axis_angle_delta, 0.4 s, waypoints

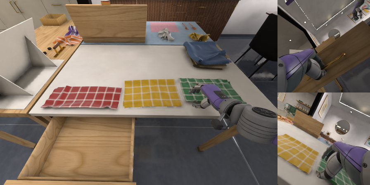R 466 -243 872, 43 16 -89, 90 5 44, 43, tips 15 18 125, 21 76 126, 4 76 126, -13 76 122. L 136 249 696, 72 0 -69, -69 0 -72, 0, tips 13 -46 122, 19 -52 124, 4 -51 122, -12 -52 121. Base. Head 0 50. Camera 180 1 1251, 64 0 -77, 0 -100 0

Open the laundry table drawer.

right position: 0.0 -0.1 0.0; rotation: 0.59 -0.81 -0.02 0.2; gripper: 4.3; thumb: 0.0 0.0 0.0; index: 0.0 0.0 0.0; middle: 0.0 0.0 0.0; ring: 0.0 0.0 0.0
left position: -1.2 -0.2 0.2; rotation: -0.01 1.00 0.01 1.3; thumb: 0.7 -3.0 -1.7; index: 0.1 1.6 -0.8; middle: 0.1 0.3 -0.2; ring: 0.1 0.3 -0.1
head: 0.1 -0.2
